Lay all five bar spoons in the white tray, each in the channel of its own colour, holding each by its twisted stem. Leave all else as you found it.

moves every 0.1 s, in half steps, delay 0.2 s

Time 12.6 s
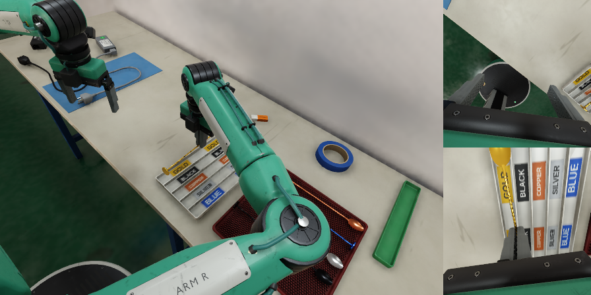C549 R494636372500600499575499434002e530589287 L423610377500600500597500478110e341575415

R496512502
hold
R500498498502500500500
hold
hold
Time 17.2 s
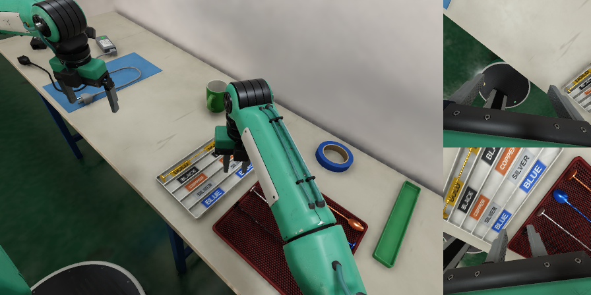C549 R519625340500600500600500507034e541587253 L423610377500600500597500478110e341575415

R539498447500462500500
R539498447500462500500
R539498447500462500500
R537498447500462500500
R537498449500464500500
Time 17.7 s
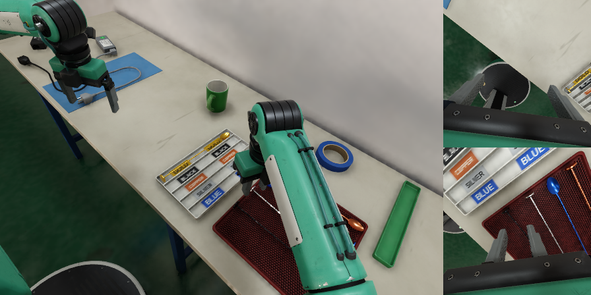C549 R531625324500600500590500545034e542588234 L423610377500600500597500478110e342575415

R537498449500464500500
R533498453500466500500
R527498459500472498500e495496466
R519498472498480498500e497496476
R513498480500486500500e498498486
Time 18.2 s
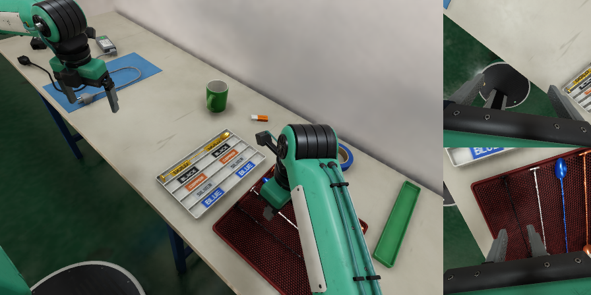C549 R540625312500600500571500570034e540588220 L423610377500600500597500478110e342575415

R506498490500492500500e498502494
Re498498504
hold
hold
hold
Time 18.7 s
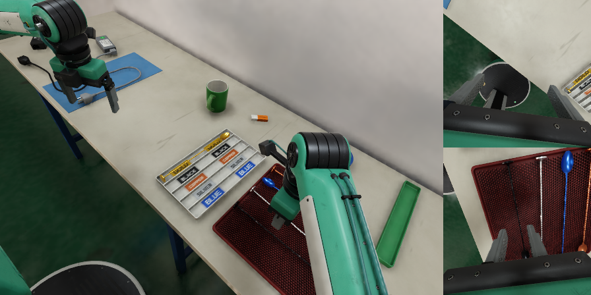C549 R542625309500600500566500575034e540588218 L423610377500600500597500478110e342575415

hold
hold
R496498500
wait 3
R504514494
R510532490
R516558484
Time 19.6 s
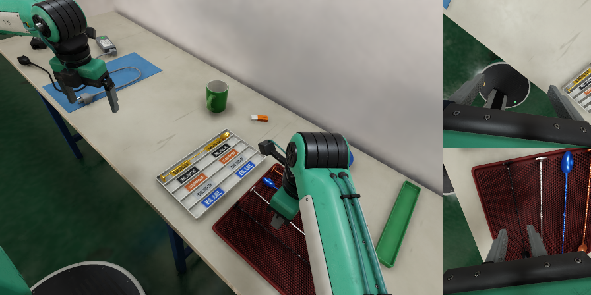C549 R542625309500600500566500575034e540587218 L423610377500600500597500478110e342575415

R518576482
R514576488
R506566494
R500550498
R496532498
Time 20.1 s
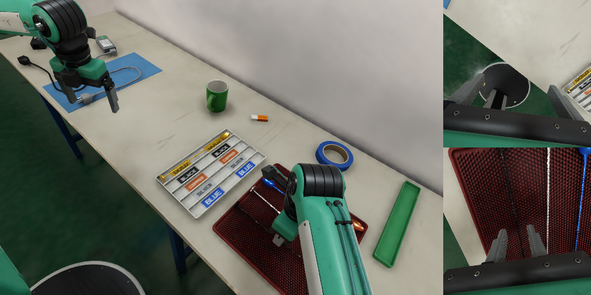C549 R547643306500600500566500575034e538592214 L423610377500600500597500478110e342575415

R496514498
hold
hold
R498496500500500500466
hold
hold
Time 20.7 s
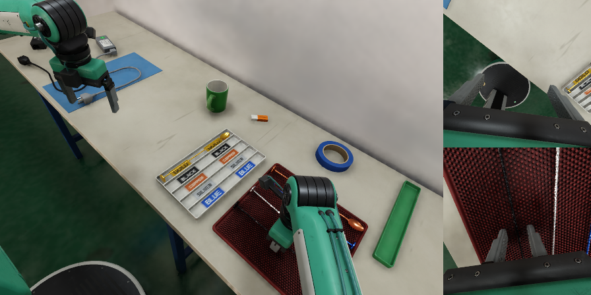C549 R546649306500600500566500575034e538594213 L423610377500600500597500478110e342575415

hold
hold
hold
R498480500
R496458502
R490432510500508500500e506480518
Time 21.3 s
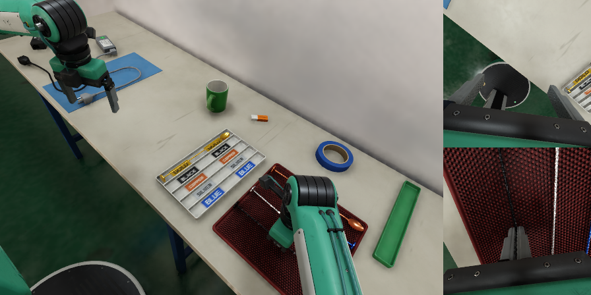C549 R546649306500600500566500575002e538594213 L423610377500600500597500478110e342575415

R481420523500516500500 Le500498500
R471428535500526500500
R461450545500534500500
R459472549500538500500
R459480551500538500500
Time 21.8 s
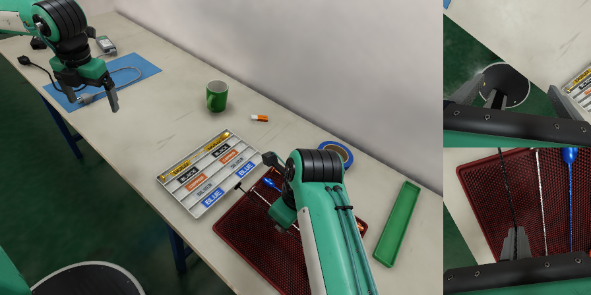C549 R543633310500600500574500567002e540589218 L423609377500600500597500478110e341575415

R459488549500538500500
R459494549500536500500
R457498549500538500500
R457500549500538500500
R459500549502536500500
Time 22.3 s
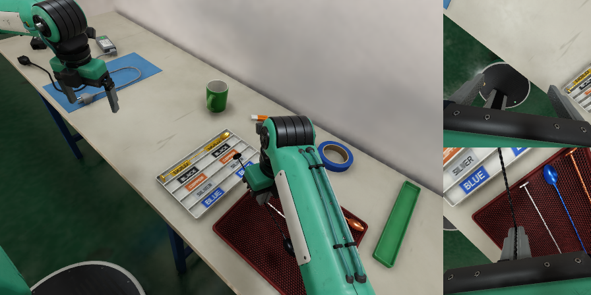C549 R533629324500600500593500537002e542588232 L423610377500600500597500478110e341575415

R459500549502538500500
R459500549500538500500
R461502547500536500500
R459502547500536500500
R459502549500538500500
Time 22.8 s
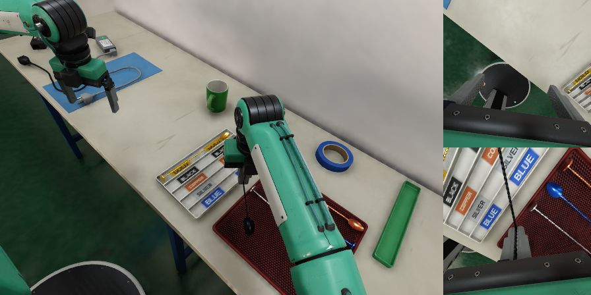C549 R521630339500600500600500499002e541589250 L423610377500600500597500478110e341575415

R459502549500538498500
R461502549502538498500
R461504549502538500500e487498554
R459506549502538500500
R459508547500538500500
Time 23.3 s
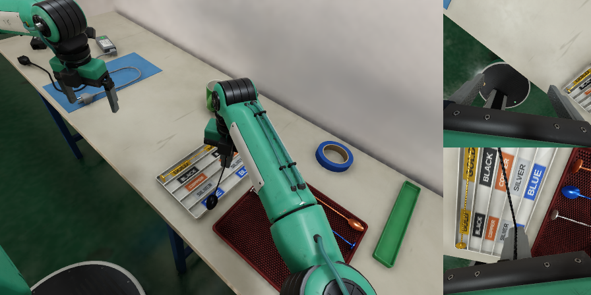C549 R510631352500600500593500464002e538589266 L423610377500600500597500478110e341575415

R461512545500536500500
R465518541502530500500
R471524535502526500500
R481526523500518500500
R490524510500510500500
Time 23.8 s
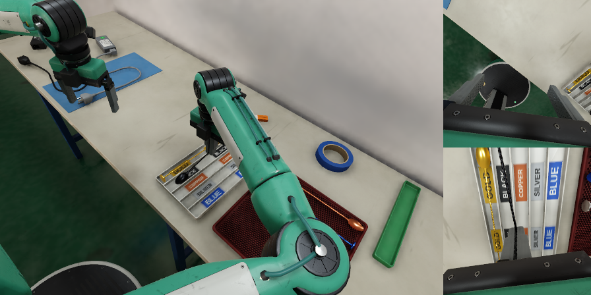C549 R500635364500600500577500436002e533591279 L423610377500600500597500478110e341575415

R496512502
hold
R498498498
hold
hold
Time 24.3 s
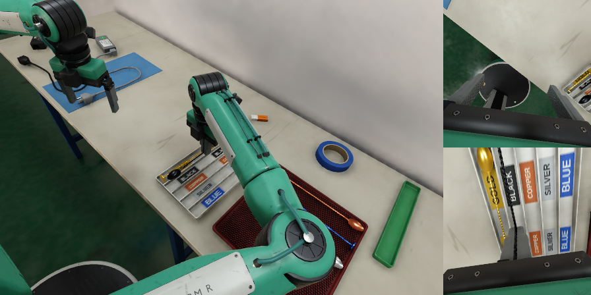C549 R499639367500600500573500431002e533593281 L423610377500600500597500478110e341575415

R500498498500502500500
R500504498
R500516498
R500528500
R500532500
R500532498
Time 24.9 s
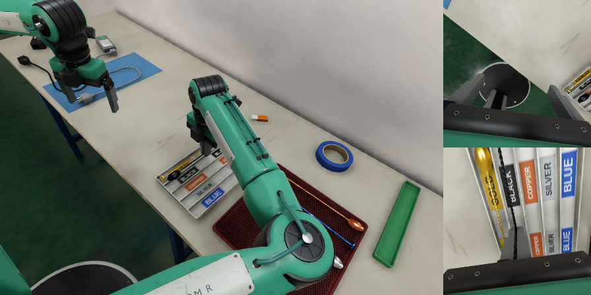C549 R499643367500600500572500431002e533595281 L423610377500600500597500478110e341575415

R500528496e500508498
R500522498
R500514498
R498510498500502500510
R498504498500502500506
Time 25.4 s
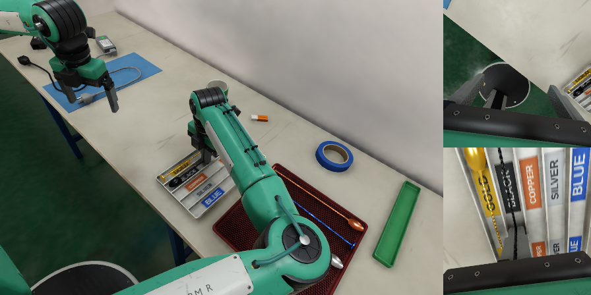C549 R499650367500600500572500431002e533597280 L423610377500600500597500478110e341575415

R498500498500500500500
hold
hold
hold
hold
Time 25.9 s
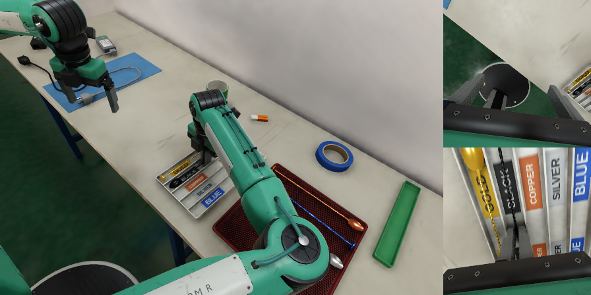C549 R499651367500600500572500430007e532598280 L423610377500600500597500478110e341575415

hold
R500498498
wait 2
R500480498
R502460498
R506434494502496500500
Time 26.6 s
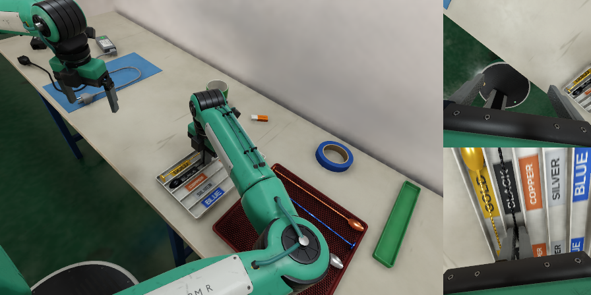C549 R499650367500600500572500430007e532598280 L423610377500600500597500478110e341575415

R512418486502488500527
R525418473500478500500
R537430465500470500500
R543452459500464500500e515474462
R545468459498462500500
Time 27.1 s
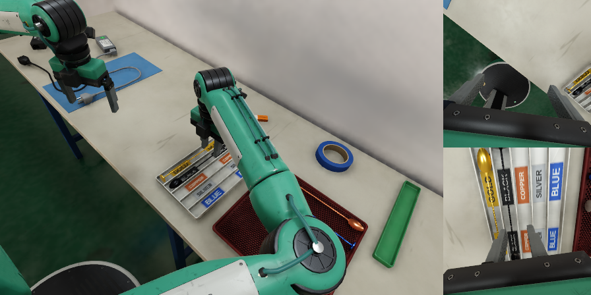C549 R503632363500600501579500439034e534591277 L423610377500600500597500478110e341575415

R543480461500464500500
R543486461500464500500
R543490459500464500500
R543494459500464498500
R543496459500464498500
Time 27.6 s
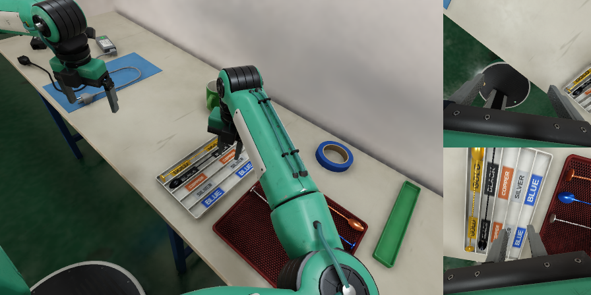C549 R516625352500600501596501473034e539587263 L423610377500600500597500478110e341575415

R543498461500464500500
R543498461498464500500
R543498461498464500500
R543498461500464500500e505496460 Le500502500
R543498459500464500500
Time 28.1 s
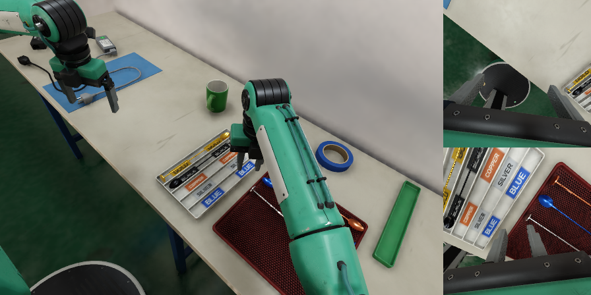C549 R527625342500600500600500503034e541587253 L423610377500600500597500478110e341575415

R541498459500464500500
R541498461500464500500
R543498461500464500500
R541498461500464498500
R541498461500464498500
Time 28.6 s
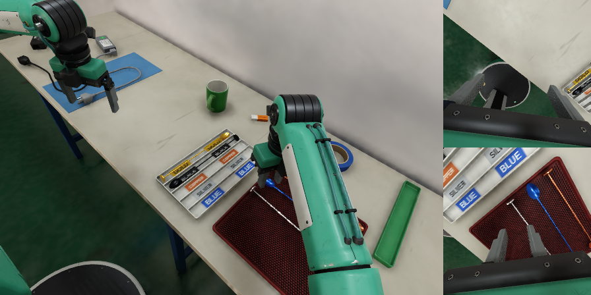C549 R541625331499600500592500540034e542587239 L423610377500600500597500478110e341574415

R541498463500464500500
R537498467500468500500
R529498471500474500500
R521498477500482500500
R514498486500486498500
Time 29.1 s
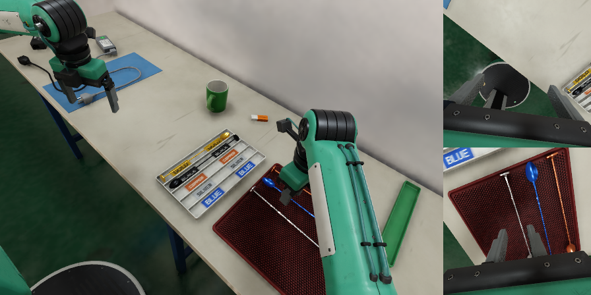C549 R551625322500600500576500566034e541588231 L423610377500600500597500478110e341575415

R506498492
R500498496500498500500
hold
hold
hold
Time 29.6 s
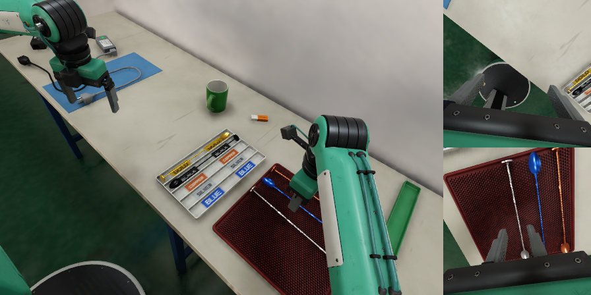C549 R554625320500600500571500570034e541588229 L423610377500600500597500478110e341575415

hold
R496496502e502494506
Re502494506
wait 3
R502514492
R508534486
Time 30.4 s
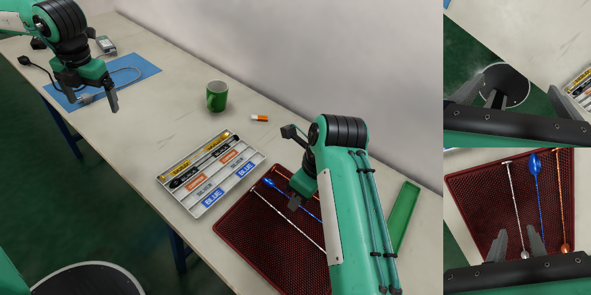C549 R553625320500600500571500570034e541587229 L423610377500600500597500478110e341574415

R516558482
R517574480
R512578484
R504568492
R500548498
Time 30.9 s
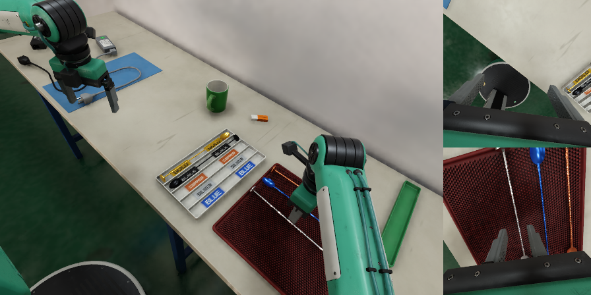C549 R557637317500600500571500570034e541591225 L423610377500600500597500478110e341574415

R498530500
R498514500e500500502
hold
hold
R496498498500500500466
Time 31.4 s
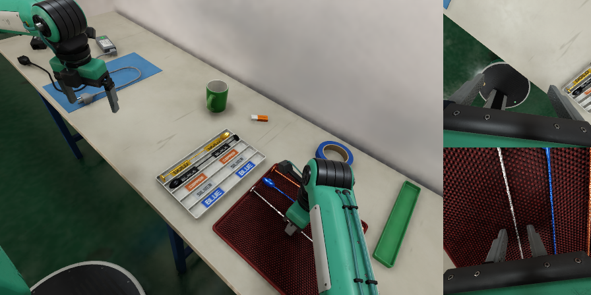C549 R557649316500600500571500570034e540595224 L423610377500600500597500478110e341574415

hold
R498498500
hold
hold
hold
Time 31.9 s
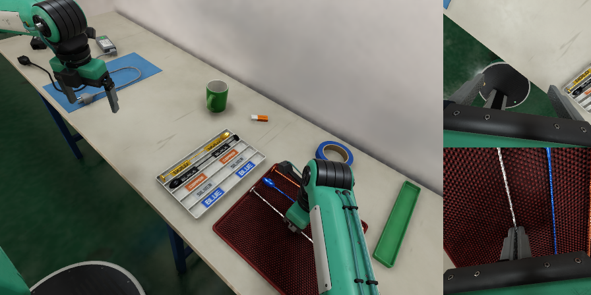C549 R557649316500600500571500570002e540595224 L423610377500600500597500478110e341574415

R498480500
R496460500500502498500
R490436506500508498500
R480422513500516500500
R471430523500526500500
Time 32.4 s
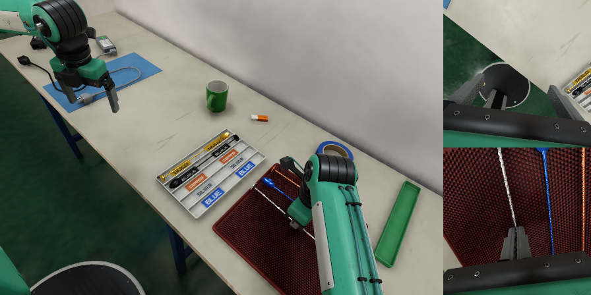C549 R557642316501600500573499568002e541593224 L423610377500600500597500478110e341574415

R463452529498532500500
R459470533498536500500e505488536
R459480533500536500500e505486536
R461484531500536500500e501494534
R461488531500536500500
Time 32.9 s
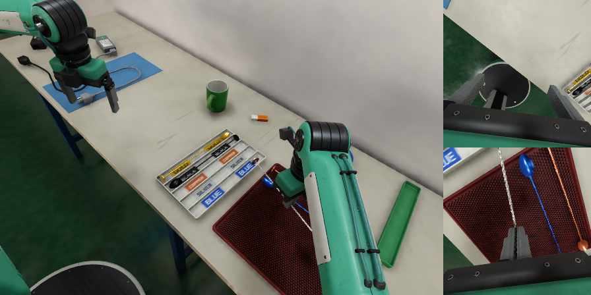C549 R549631323501600500588500547002e541590230 L423610377500600500597500478110e341574415

R461494531502536500500
R459498531502536500500
R461498531500536500500
R461500533500536500500
R461502531500536500500
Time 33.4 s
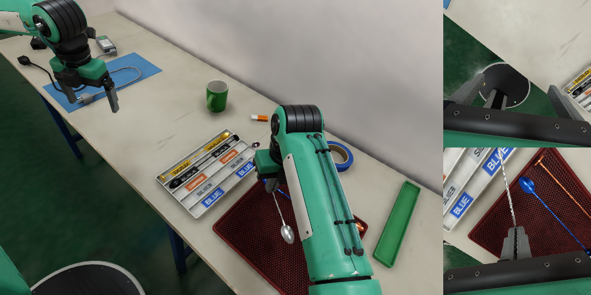C549 R538629332501600500599499512002e542589241 L423610377500600500597500478110e341574415

R461500531500536500500
R461500531500536500500
R461502531502534500500e497494538
R461504531502534500500e495498540
R461504531500536500500e495502540
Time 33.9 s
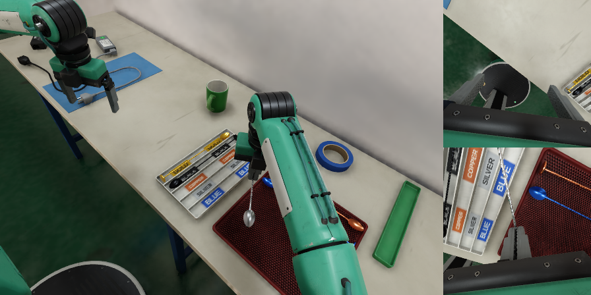C549 R528630341500600500598500478002e541589250 L423610377500600500597500478110e341575415

R461506531500536500500
R461508531500536500500
R463510531502536500500
R463514529502534500500
R467518527500530500500
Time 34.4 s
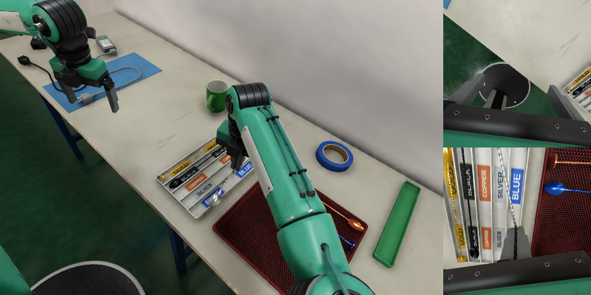C549 R518633350500600500585500447002e540590261 L423610377500600500597500478110e341575415

R473522521500526500500
R482524512502518500500
R488522506502510500500
R494514502
hold
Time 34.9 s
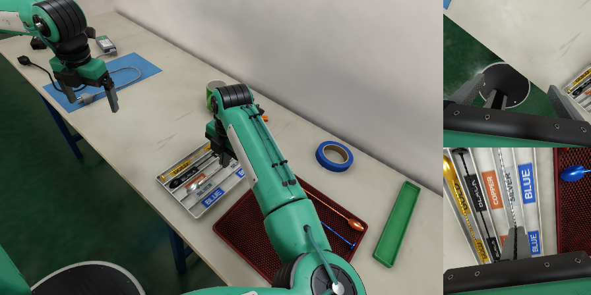C549 R512638355500600500572500431002e538593266 L423610377500600500597500478110e341575415

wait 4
R502498498
hold
hold
hold
R496510498498500500500
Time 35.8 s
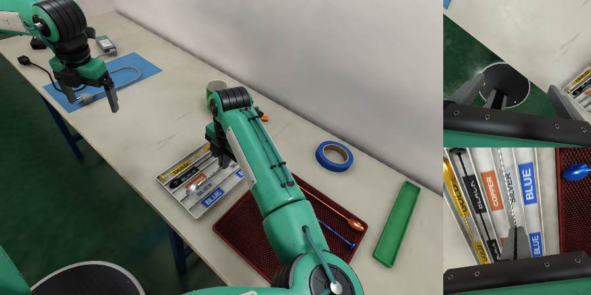C549 R512640355500600500572500431002e538594266 L423610377500600500597500478110e341575415

R496522496
R496530496
R498532498
R498530498e498508504
R498524498
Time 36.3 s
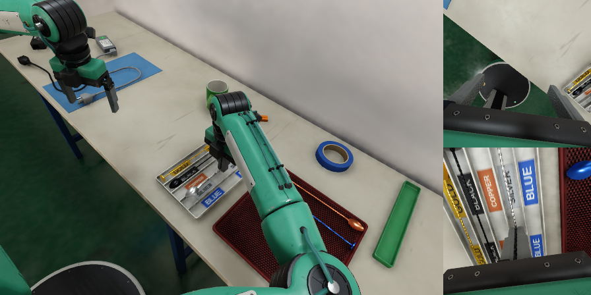C549 R511645355500600499572499431002e538597266 L423610377500600500597500478110e341575415

R498518498
R498512498500500500510
R500506498500500500506
hold
hold
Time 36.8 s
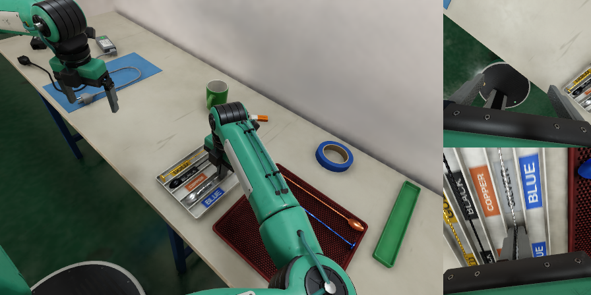C549 R511650355500600499572499431011e538598266 L423610377500600500597500478110e341574415

hold
hold
hold
hold
hold
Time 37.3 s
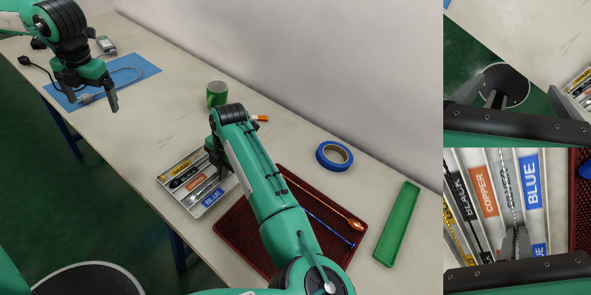C549 R511651355500600499572499431007e538598266 L423610377500600500597500478110e341575415

R498480500
R500460498502498500500
R506434496502492500500
R514418492500486500527
R526420487500476500500
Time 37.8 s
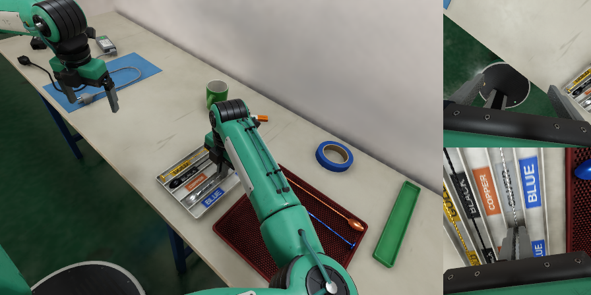C549 R511645355500600500573500431007e538595265 L423610377500600500597500478110e341575415

R536438481500468500500
R539456479500466500500
R541468479500464500500e506482482
R539478479500462500500e504486482
R539484479500464498500e504490482
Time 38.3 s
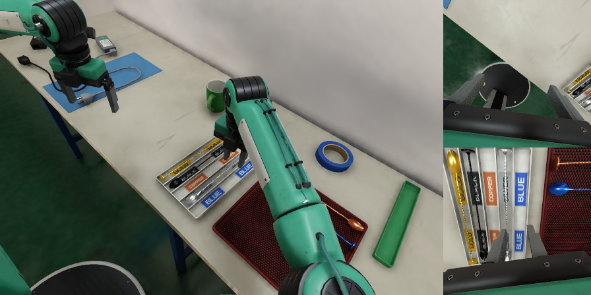C549 R520629351500600500588500452034e540588260 L423610377500600500597500478110e341575415

R539488479500464498500
R541490479500464500500
R542494481500464500500
R540496481500464500500
R540496481500462500500
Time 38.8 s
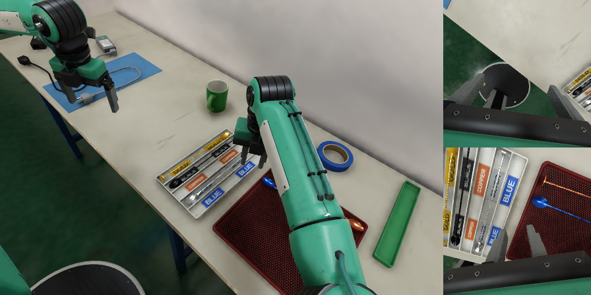C549 R530625346500600500598500481034e541587255 L423610377500600500597500478110e341575415

R539496479500462500500
R539498479500464498500
R540498481500464498500
R540498481500464500500
R540498481500464500500
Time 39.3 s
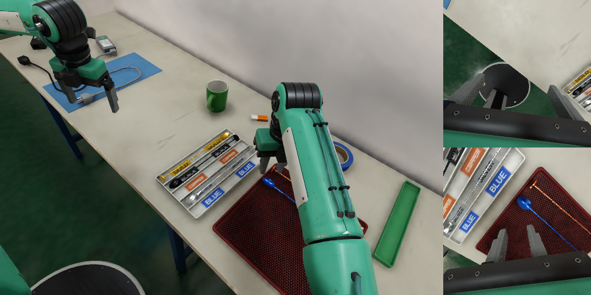C549 R541625341500600500599500516034e541587250 L423610377500600500597500478110e341575415

R539498479500464500500e500494486
R537498479500464500500
R540496481500464500500
R540496481500464498500
R534498483500468498500
